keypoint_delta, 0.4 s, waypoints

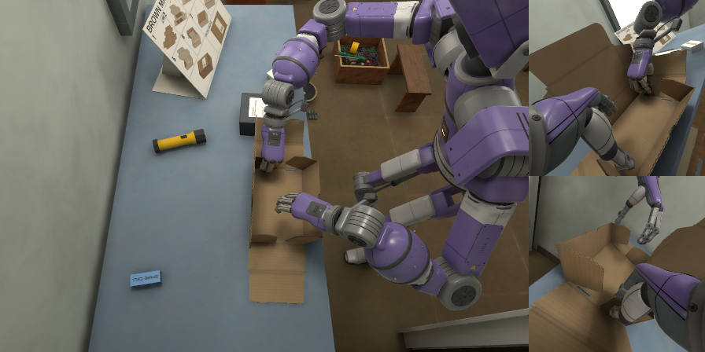R 55 912 510, -12 99 -1, 0 -1 -100, 0, tips 14 37 124, 21 49 125, 4 50 125, -12 50 120. L 125 843 330, -12 98 17, 86 18 -48, 85, tips 15 3 124, 21 -97 125, 4 -97 125, -13 -98 122. Base. Camera 948, 3 89 46, 100 -4 0

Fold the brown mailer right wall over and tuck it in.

R501506502497499501497500501t510527488i497481491m501496498r500498499 L511500430460504518530470568t500500500i500500500m500500500r500500500 B500500500
